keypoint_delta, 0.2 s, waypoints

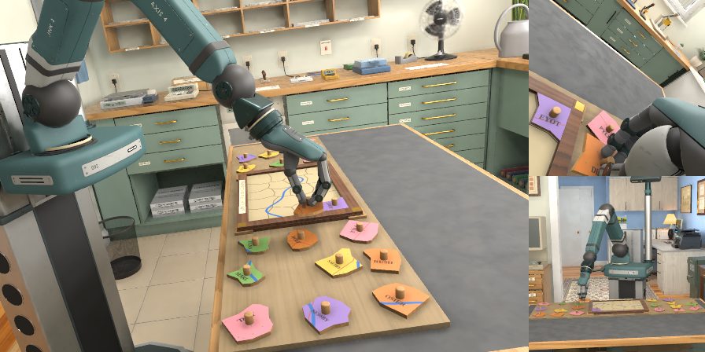R 43 299 692, -2 100 -5, 94 0 -34, 5, tips 15 37 124, 24 57 125, 7 56 126. Camera 377, -4 34 94, 99 12 0

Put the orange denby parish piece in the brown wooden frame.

R519500548508500505500500510t500504499i499499499m500499499
